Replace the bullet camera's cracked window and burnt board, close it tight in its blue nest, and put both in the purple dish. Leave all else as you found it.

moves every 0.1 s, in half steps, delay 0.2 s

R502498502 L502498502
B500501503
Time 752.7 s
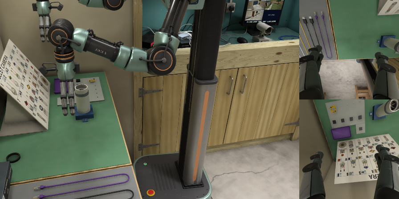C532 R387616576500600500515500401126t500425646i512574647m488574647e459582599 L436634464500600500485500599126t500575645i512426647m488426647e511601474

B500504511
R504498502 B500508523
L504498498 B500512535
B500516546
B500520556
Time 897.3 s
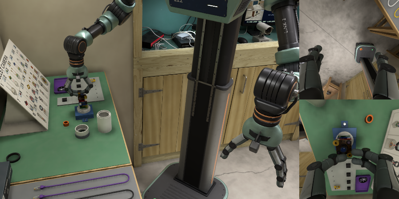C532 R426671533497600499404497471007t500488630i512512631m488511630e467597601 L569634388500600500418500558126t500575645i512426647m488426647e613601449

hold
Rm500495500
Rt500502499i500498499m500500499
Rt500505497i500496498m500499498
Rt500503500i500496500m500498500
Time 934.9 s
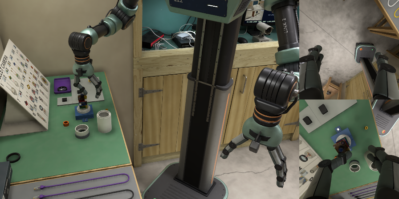C532 R435665526500600500593500463038t500498642i512554647m488554646e471601597 L569634388500600500418500558126t500575645i512426647m488426647e613601449

R498498500500620502500
R498498500500616502500
R500498502500618500500
R498498502500622500500
R498498502500618500500
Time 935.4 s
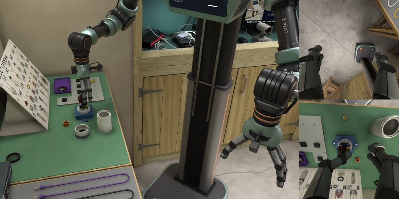C532 R434665526500600500513500401038t500498642i512554647m488554646e471601596 L569634388500600500418500558126t500575645i512426647m488426647e613601449

R498500502498620500500
R500500504498618500500
R499498506500618500500
R500498504500620500500
R500498504500620500500
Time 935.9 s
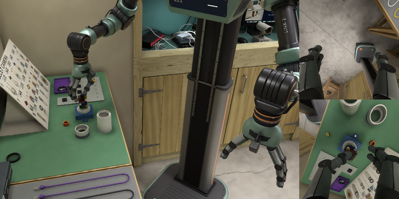C532 R433665526500600500421500439038t500498642i512554647m488554646e470601597 L569634388500600500418500558126t500575645i512426647m488426647e613601449

R502498504500616500500
R502498504500618502500
R502498504500618502500
R504498504500618500500
R504498504500618500500
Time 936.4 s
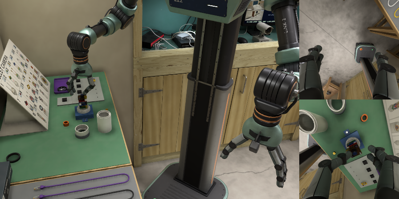C532 R433665527500600500408500539039t500498642i512554647m488554646e470600597 L569634388500600500418500558126t500575645i512426647m488426647e613601449

R504500504500620500500
R504500502500618500500
R504498502500620500500
R504500502500608502500
R504510502500566502500
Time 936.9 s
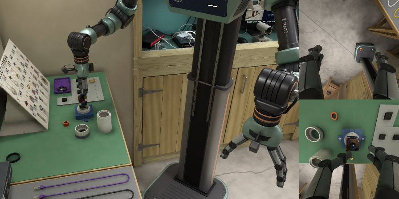C532 R434665527500600500489500599039t500498642i512554647m488554646e470600598 L569634388500600500418500558126t500575645i512426647m488426647e613601449

R504516502500526500500
R502512502
R502508504500490500500t500498502
R500506504500448500500t500496504
R497506506500406500500t500493505
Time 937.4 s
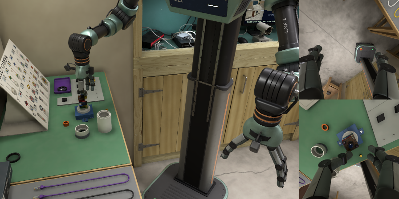C532 R434666527500600500517500599036t500500640i512554647m488554646e471601597 L570634387500600500418500558126t500575645i512426647m488426647e613601449

R497506506502384498500t500491507
R497508506502378500500t500488507
R496508504500378500500t500486507
R496510502500378500500t500484507
R498510500502378498500t500483506
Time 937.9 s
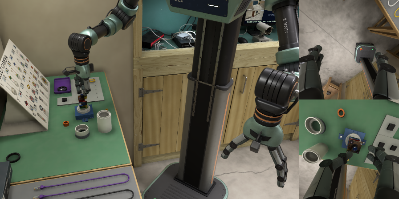C532 R434666527499600500431500572037t500499642i512554647m488554646e471601597 L570634388500600500418500558126t500575645i512426647m488426647e613601449

R498512500502380498500
R500512500500378498500t500484505
R502512500500380500500t500487504
R504512500500380500500t500490504
R506512503500378498500t500495504
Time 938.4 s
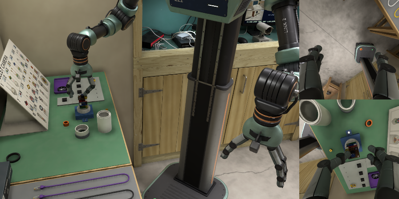C532 R433666526500600500403500476043t500494643i512554647m488554646e471601596 L569634387500600500418500558126t500575645i512426647m488426647e613601448

R506512503500378498500t500499504
R506512503500378500500t500502503
R504512502500378500500t500503503
R504512500500378498500t500502502
R502512500500378498500t500499502
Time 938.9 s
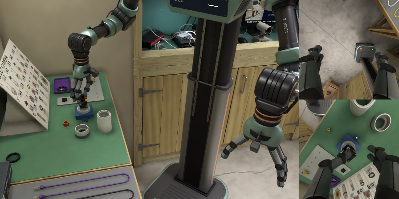C532 R434666526499600500473500404037t500499643i512554647m488554646e471602596 L570634388500600500418500558126t500575645i512426647m488426647e613601448

R502512500500378498500t500494502
R504512502500378500500t500490502
R504512502500378500500t500486502
R504510504500378498500t500483502
R503510506500378498500t500484503
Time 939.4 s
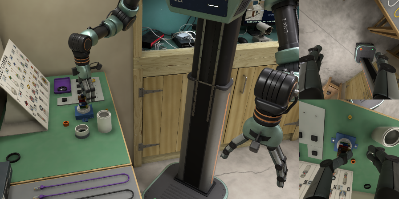C532 R435666526499600500571500429039t500498641i512554647m488554646e472602596 L569634387500600500418500558126t500575645i512426647m488426647e613601448

R501508506500378500500t500488505
R497506508500378500500t500495505
R495506508500380500500
R495508506500376500500t500495505
R498508504500382500500
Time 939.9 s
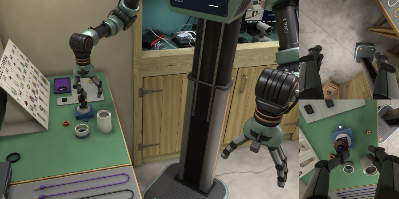C532 R435666527500600500596500527042t500494641i512554647m488554646e472601597 L570634388500600500418500558126t500575645i512426647m488426647e613601448

R500498504500416500500
R502488504500460498500
R500488504
R500492502
hold
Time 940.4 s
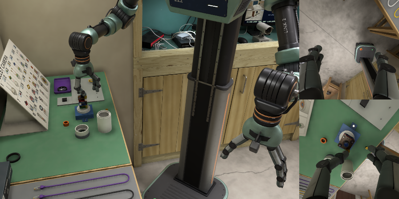C532 R435664527500600500565500576048t500489645i512554647m488554646e470600598 L569634387500600500418500558126t500575645i512426647m488426647e613601448

hold
Rt500497502
Rt500507498
Rt500509496
Rt500510496
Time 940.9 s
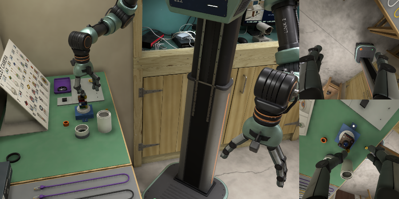C532 R435664527500600500565500576049t500488646i512554647m488554646e470600598 L569634388500600500418500558126t500575645i512426647m488426647e613601449

hold
hold
Rt500501499
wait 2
R502500500500546502500
R502502500500594502500
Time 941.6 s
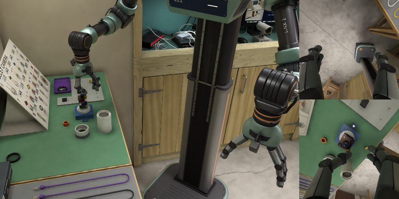C532 R435664527500600500565500576039t500498642i512554647m488554646e470600598 L569634388500600500418500558126t500575645i512426647m488426647e613601449

R502502498500616500500
R502500498500616500500
R502498498500618500500
R500498500500618500500
R498498500500620500500
